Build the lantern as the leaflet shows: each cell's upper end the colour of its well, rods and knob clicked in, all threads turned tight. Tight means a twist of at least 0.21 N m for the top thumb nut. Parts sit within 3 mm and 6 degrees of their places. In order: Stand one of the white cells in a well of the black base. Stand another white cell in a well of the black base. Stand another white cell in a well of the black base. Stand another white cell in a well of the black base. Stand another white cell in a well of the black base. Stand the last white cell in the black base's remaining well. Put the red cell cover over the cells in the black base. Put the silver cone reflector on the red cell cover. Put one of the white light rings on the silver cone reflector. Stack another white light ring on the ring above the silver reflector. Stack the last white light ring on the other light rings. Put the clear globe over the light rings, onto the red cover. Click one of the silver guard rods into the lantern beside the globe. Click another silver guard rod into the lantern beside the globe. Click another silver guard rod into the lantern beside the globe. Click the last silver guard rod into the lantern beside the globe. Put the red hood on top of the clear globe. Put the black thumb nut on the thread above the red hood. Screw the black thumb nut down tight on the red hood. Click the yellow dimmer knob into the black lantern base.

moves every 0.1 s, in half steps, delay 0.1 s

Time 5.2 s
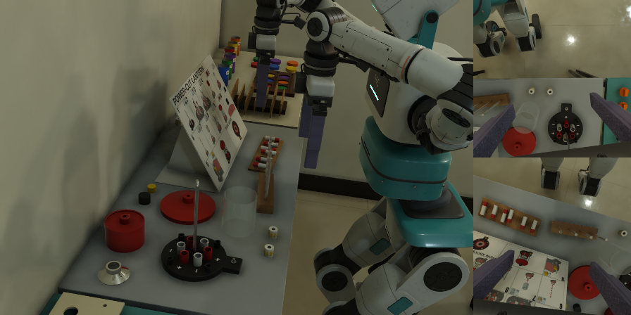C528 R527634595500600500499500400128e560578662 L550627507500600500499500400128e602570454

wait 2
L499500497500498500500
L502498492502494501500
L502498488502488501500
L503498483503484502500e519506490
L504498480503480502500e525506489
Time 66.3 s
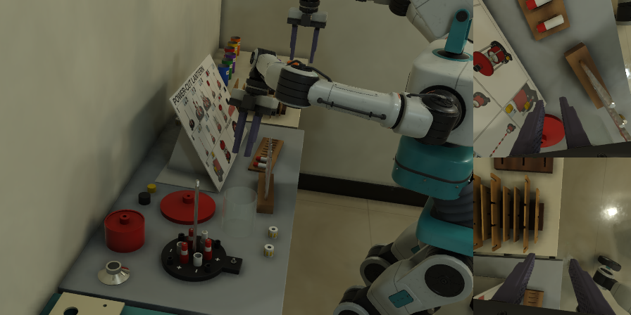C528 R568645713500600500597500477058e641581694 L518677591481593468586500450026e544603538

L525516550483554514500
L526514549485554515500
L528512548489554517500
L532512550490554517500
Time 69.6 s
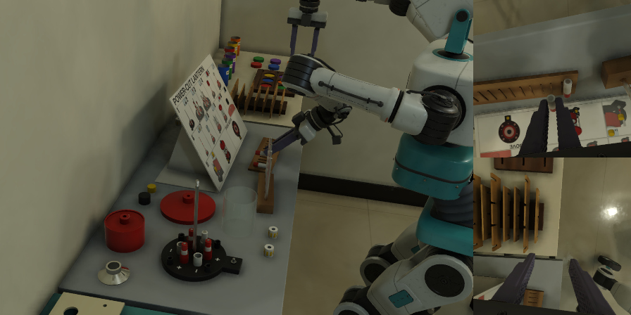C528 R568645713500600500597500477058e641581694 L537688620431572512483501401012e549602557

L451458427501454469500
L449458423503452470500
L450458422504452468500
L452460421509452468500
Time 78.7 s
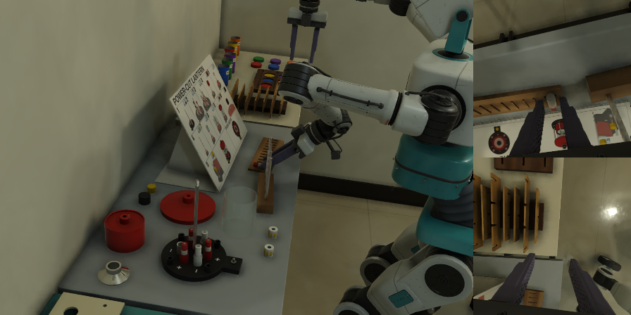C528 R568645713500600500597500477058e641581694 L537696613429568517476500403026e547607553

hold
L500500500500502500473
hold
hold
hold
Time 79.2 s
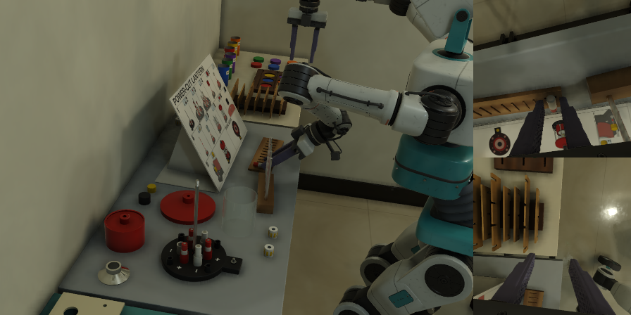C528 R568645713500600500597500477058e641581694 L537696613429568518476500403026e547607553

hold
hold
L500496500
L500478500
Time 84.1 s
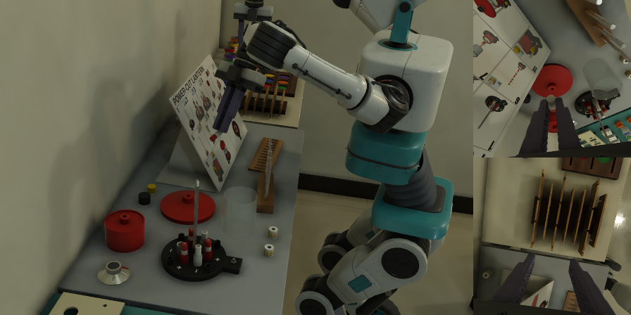C528 R522645717500600500599500488058e596581706 L501653575473588460583500444012e526578529

L493510467515446494500
L493510467516444495500
L492510468515444497500
L494510469516444500500e507512458
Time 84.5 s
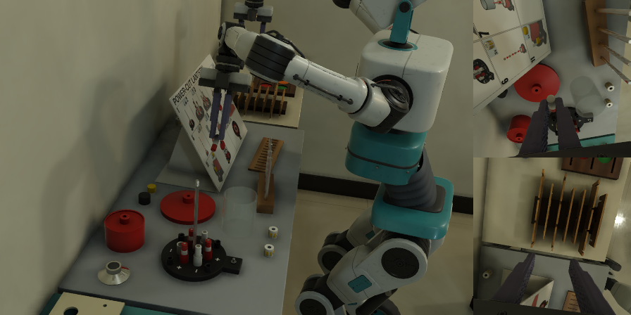C528 R522645717500600500599500488058e596581706 L500655568494593464599500484012e526582521

L494512469516444500500e512510454
L492510468517444503500
L491510470516444504500
L491510470515446506500
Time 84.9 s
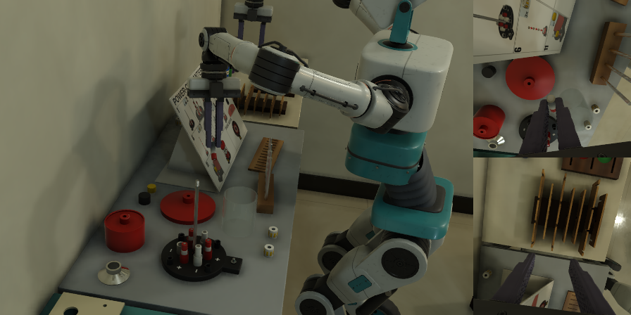C528 R522645717500600500599500488058e596581706 L498657561506597477596500527012e528586511

L491512470514446508500
L492510468513444510500
L492510468513444510500
L491510470512444511500
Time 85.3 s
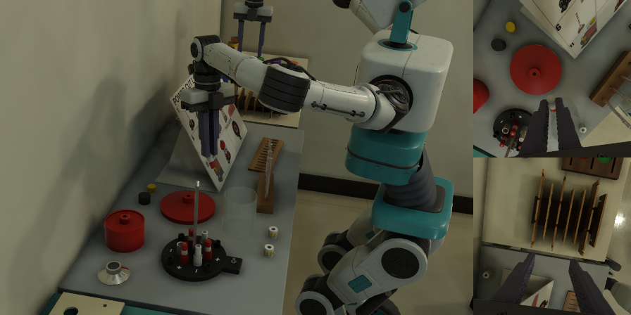C528 R522645717500600500599500488058e596581706 L497660554507599491576500565012e533590499

L490510469511444513500
L490510469508444514500
L490510469506444515500
L490510469505444516500
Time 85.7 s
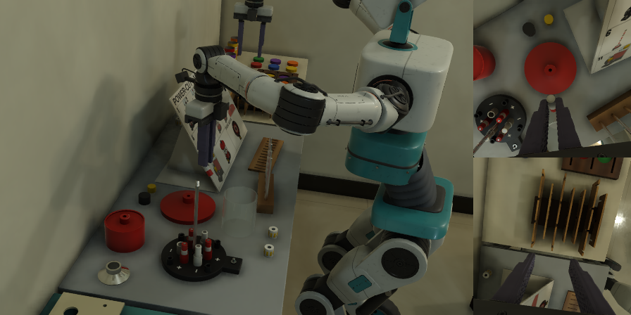C528 R522645717500600500599500488058e596581706 L494662547499600500542500591012e540595488

L491510467505444516500
L492510466502444517500
L491510467500444516500
L491510467498444515500
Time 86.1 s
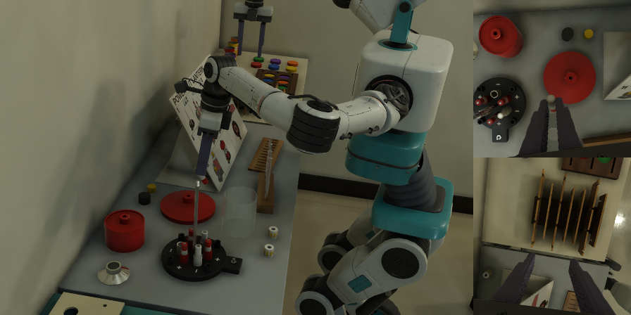C528 R522645717500600500599500488058e596581706 L492664540486599500500500600012e546601480

L489510466496444516500
L490510465494442515500e504498497
L492510466492442514500
L491508467491444516500
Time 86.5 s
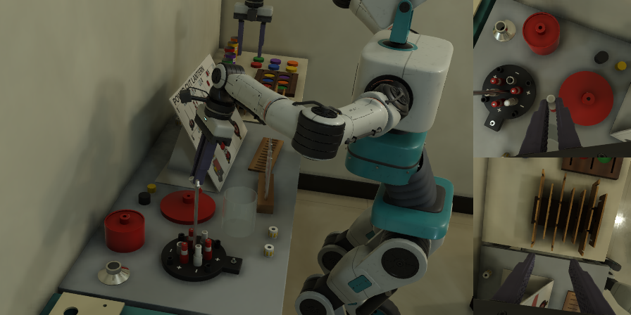C528 R522645717500600500599500488058e596581706 L490667532477597489457500590012e549603478

L492512466490444515500
L492510466489444512500
L492510466487444511500
L493510467485444510500e469482531
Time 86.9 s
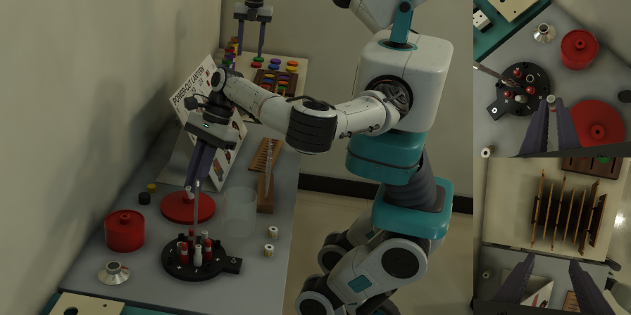C528 R522645717500600500599500488058e596581706 L488669525475592470424500565012e545601481

L493510467486442508500e465482538
L493508467484442507500e468482537
L494508465484444505500
L494510465485444503500
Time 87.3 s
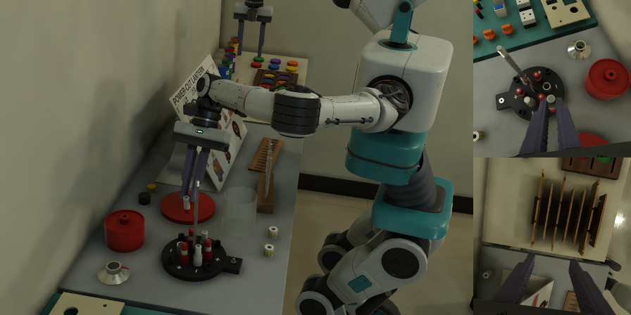C528 R522645717500600500599500488058e596581706 L486671517487586451403500526012e538598489

L493510467483444502500
L493510467482444499500
L495510468483446497500
L494514469485448498500
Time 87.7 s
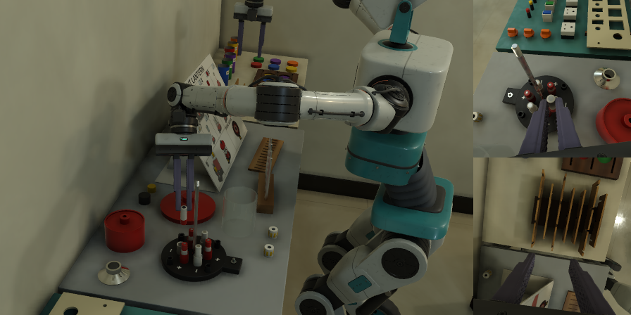C528 R522645717500600500599500488058e596581706 L485673510512579440402501482012e530598499

L494526474488454498500
L496536479490464497500
L498530487494480499500
L498514495497494501500
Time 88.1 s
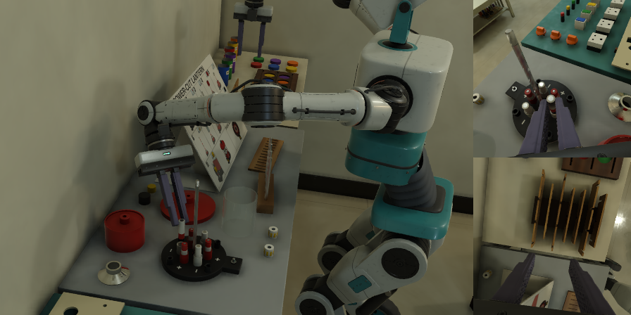C528 R522645717500600500599500488058e596581706 L484680504533573441412501452012e524604509

L498504499
L500502500
L500502500
hold
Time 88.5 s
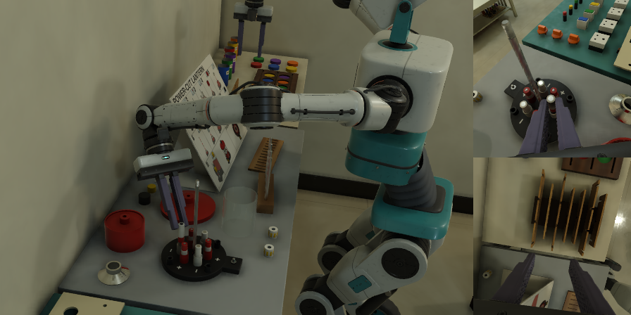C528 R522645717500600500599500488058e596581706 L484681504533573440413500451012e523605510

hold
L500508500
L503516499
L503522499
L500524500
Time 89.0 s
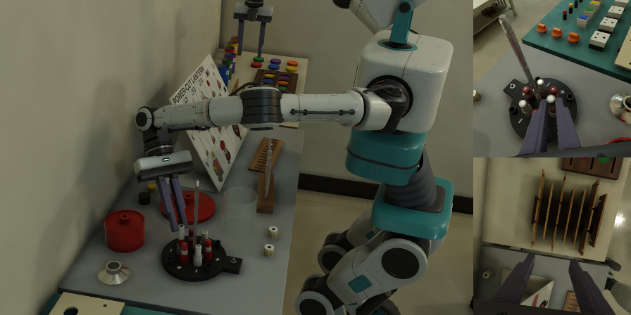C528 R522645717500600500599500488058e596581706 L484683504533573440413500451012e523606510

L500526500
L500526500
L500514500
L500504500
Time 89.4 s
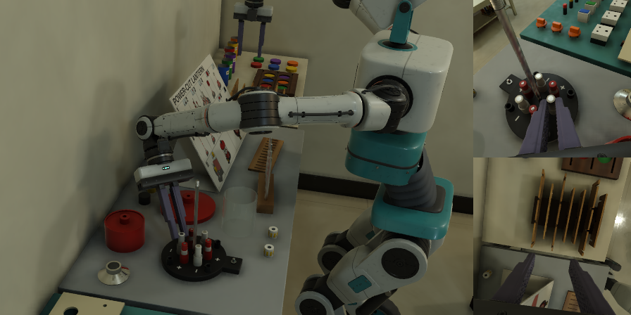C528 R522645717500600500599500488058e596581706 L484688504533573440413500451012e523609511

hold
hold
L500502500500500500510
L500502500500500500507
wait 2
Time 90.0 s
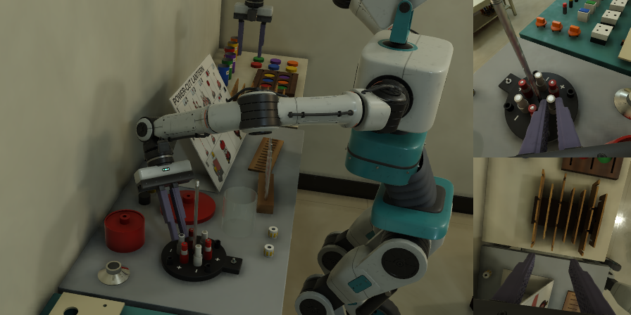C528 R522645717500600500599500488058e596581706 L484689504533573440413500451020e522609512

R507496492 L500486500
R518488476 L500462500503500499500
R532476458 L502452505504512500500e514462478
R543468444 L504456514508532502500
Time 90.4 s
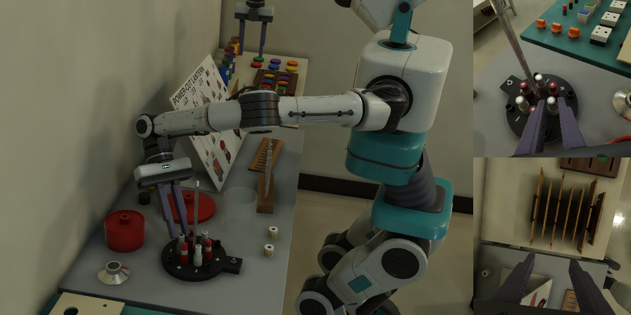C528 R524644715500600500599500488058e599580707 L484685504533573441413500451019e523607510

R550464434 L505466519511546504500
R552464431 L506476522513552505500
R546466438 L506482522514554503500
R536474451 L508482523516554500500
